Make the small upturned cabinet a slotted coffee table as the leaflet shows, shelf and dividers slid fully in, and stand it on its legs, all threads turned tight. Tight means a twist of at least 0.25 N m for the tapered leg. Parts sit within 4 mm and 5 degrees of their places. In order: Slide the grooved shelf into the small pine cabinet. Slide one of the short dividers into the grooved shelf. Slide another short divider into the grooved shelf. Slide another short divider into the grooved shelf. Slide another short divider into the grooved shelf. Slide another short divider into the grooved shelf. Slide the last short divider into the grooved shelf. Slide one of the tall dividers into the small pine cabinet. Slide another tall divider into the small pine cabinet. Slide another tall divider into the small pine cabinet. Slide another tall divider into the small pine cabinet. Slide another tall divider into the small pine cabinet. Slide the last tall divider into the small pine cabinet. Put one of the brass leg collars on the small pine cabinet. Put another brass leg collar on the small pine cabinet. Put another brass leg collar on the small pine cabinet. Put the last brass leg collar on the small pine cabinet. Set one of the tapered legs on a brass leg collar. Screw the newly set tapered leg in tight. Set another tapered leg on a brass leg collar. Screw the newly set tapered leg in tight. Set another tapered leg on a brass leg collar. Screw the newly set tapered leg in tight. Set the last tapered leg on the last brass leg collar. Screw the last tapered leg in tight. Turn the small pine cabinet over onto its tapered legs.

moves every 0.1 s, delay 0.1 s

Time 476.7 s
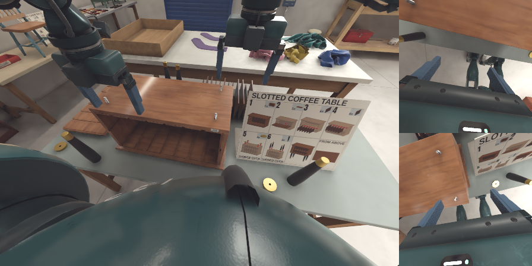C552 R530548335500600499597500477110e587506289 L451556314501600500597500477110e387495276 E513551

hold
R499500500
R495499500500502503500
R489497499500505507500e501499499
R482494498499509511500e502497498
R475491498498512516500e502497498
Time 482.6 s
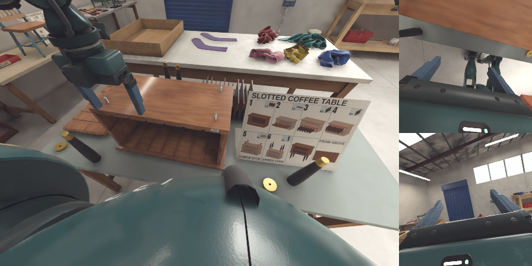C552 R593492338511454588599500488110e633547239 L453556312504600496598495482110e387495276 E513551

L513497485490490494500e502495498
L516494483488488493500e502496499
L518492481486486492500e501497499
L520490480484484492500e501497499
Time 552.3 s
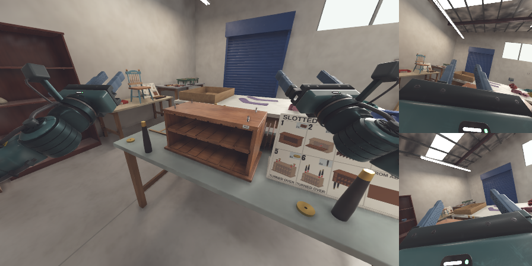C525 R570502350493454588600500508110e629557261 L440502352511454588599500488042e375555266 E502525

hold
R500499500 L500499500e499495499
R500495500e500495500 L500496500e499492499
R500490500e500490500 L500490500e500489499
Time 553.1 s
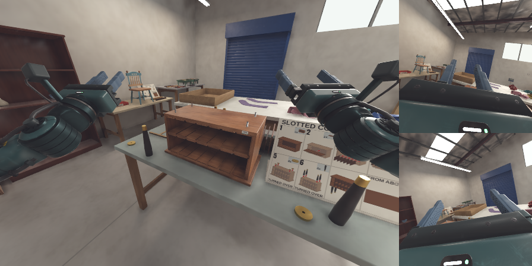C525 R570501350493454588600500508110e629557261 L440501352511454588599500488042e375553266 E502525

R500476500e500478501 L500476500e500479501
R500481500e500480500 L500481500e500480500
R500483500e500483499 L500483500e500482499
R500480500e500481500 L500480500e500481500
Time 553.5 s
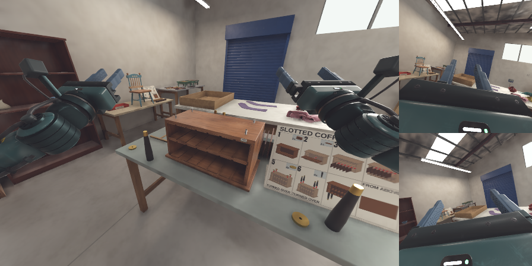C525 R570500350493454588600500508110e629556261 L440500352511454588599500488042e375553267 E502525

R500480500e500480500 L500479500e500480500
R500481500e500481499 L500481500e500480500
R500480500e500479499 L500481500e500479499
R500479500e500478500 L500479500e500478499
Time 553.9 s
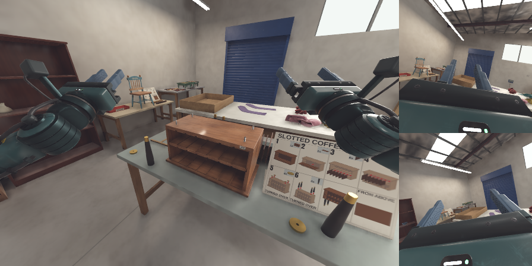C525 R570500350493454588600500508110e629557261 L440500352511454588599500488042e375553267 E502525

R500478499e500478500 L500477500e500478500
R500478500e500478500 L500478500e500479500
R500478500e500478500 L500478500e500478500
R500478500e500478500 L500478500e500478500
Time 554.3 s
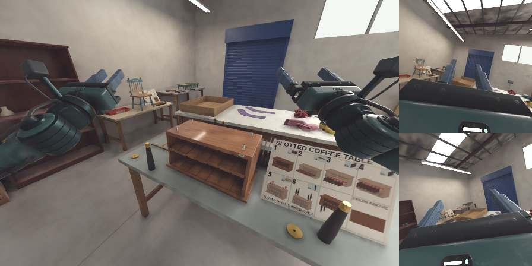C525 R570500350493454588600500508110e629557261 L440500353511454588599500488042e375553267 E502525

R500479500e500479500 L500479500e500478499
R500478500e500478500 L500478500e500478500
R500478500e500477500 L500478500e500478500
R500478500e500478500 L500478500e500478500
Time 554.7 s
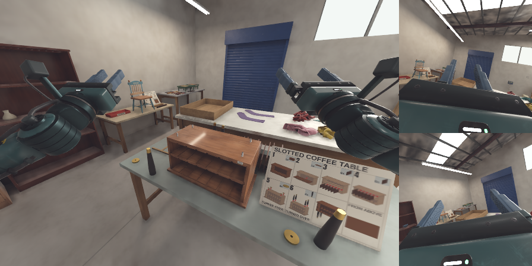C525 R570500349493454588600500508110e629557261 L440500353511454588599500488042e375553267 E502525

R500479500e500479500 L500479500e500478500
R500480500e500479500 L500479500e500479499
R500480500e500479499 L500480500e500479499
R500481500e501479499 L500482500e500479498
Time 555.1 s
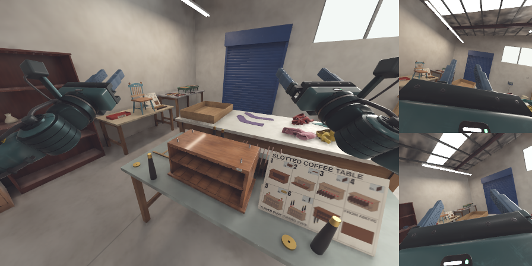C525 R570500350493454588600500508110e629557261 L440501353511454588599500488042e375553267 E502525

R500485500e501481498 L500486500e499482498
R500491500e501488499 L500491500e500488498
R500495500 L500495500
R500498500 L500498500
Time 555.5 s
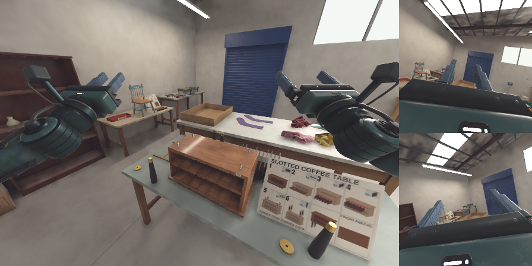C525 R570502350493454588600500508110e629557261 L440502352511454588599500488042e375554266 E502525

hold
hold
hold
B503500504
B509499512
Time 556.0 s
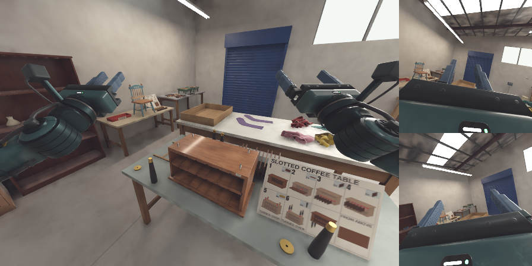C525 R570501349493454588600500508110e629557261 L440502352511454588599500488042e375554266 E502525

B517498524
B526497535
B534496545
B540496554
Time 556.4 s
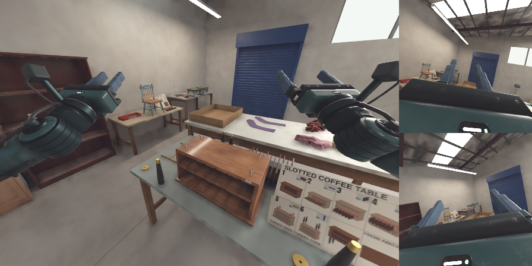C525 R570501349493454588600500508110e629557261 L440502352511454588599500488042e375554266 E502525

B546496563
B550496569
B553496573
B556496576
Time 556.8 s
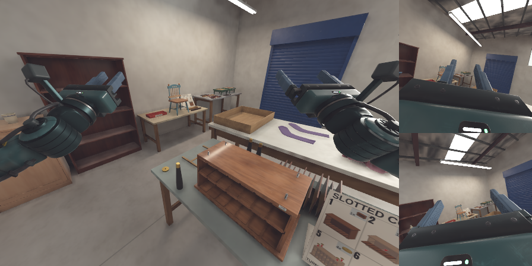C525 R570501350493454588600500508110e629557261 L440502352511454588599500488042e375554266 E502525

B557496578
B557496578
B555496576
B553496572
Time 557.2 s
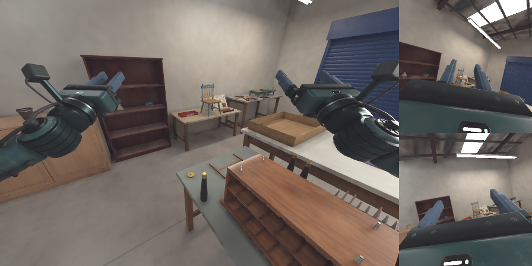C525 R570501350493454588600500508110e629557261 L440502352511454588599500488042e375553266 E502525

B548496566
B544496560
B537496552
B530496542
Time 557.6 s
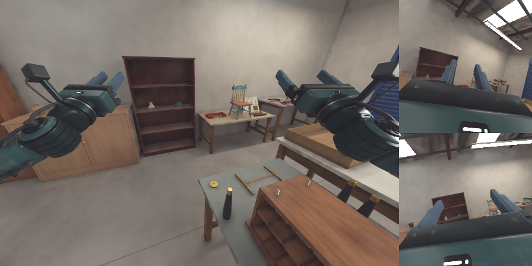C525 R570501350493454588600500508110e629557261 L440502352511454588599500488042e375553266 E502525

B523497532
B515498521
B507499509
hold
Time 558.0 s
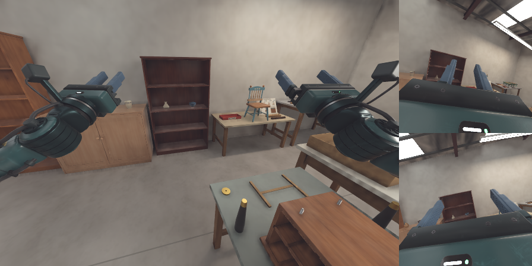C525 R570501350493454588600500508110e629557260 L440502352511454588599500488042e375553266 E502525

hold
hold
hold
hold
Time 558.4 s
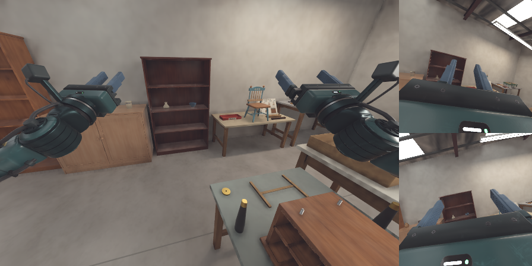C525 R570501349493454588600500508110e629557261 L440502352511454588599500488042e375554266 E502525

hold
E495501
E477505
E447512
E414520
E384526
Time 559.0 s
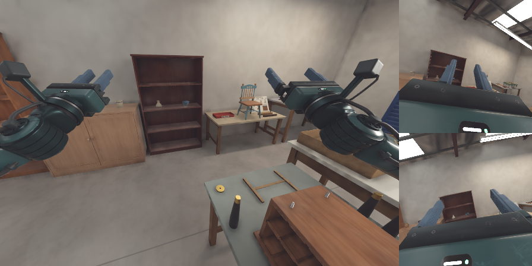C527 R553501357482454587598500520110e624556277 L424501344499454589600500501042e371553250 E494527

E365530
E359531
E365530
E384526
